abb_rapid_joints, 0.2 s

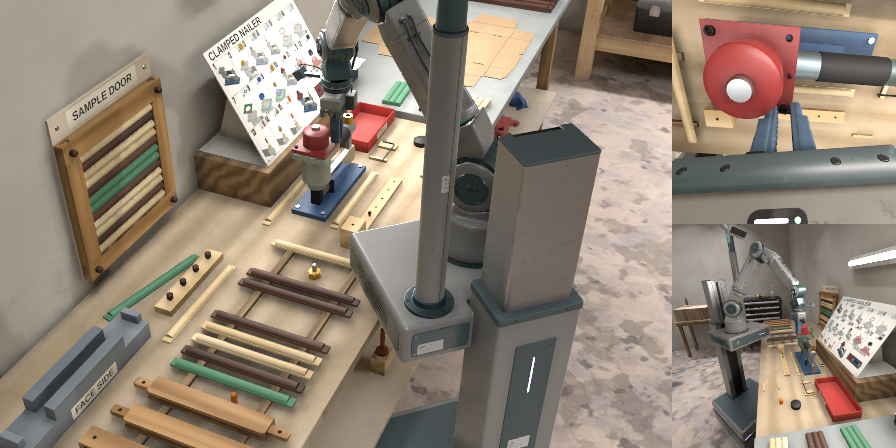R joints -48 30 -37 114 25 45 -61, 492 141 191, 0 0 -100, 84 -54 0, 13. Torso joints 533. Base. Camera -1114 654 1179, 77 -24 -59, -31 -95 -1
MoveAbsJ [-48.0,29.7,-37.4,113.6,25.0,44.8,-61.3], vmax, fine, tool0;
g_MoveTo 12.8;
Set_torso [532.9];
Set_base [0.0,0.0,0.0];

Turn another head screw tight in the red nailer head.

MoveAbsJ [-43.1,28.2,-31.2,113.4,20.4,43.7,-83.5], vmax, fine, tool0;
g_MoveTo 21.8;
Set_base [-0.1,0.0,0.0];
